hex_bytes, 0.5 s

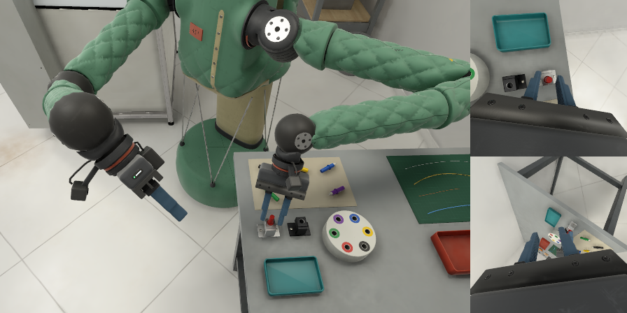R -75 501 278, 64 72 -29, -41 63 66, 39. L 132 662 355, -14 86 -49, -96 0 27, 30. Camera 725, 5 78 63, 100 -7 0

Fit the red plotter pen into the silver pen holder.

800800800800800800A4784180A5247F57DD7F99C2
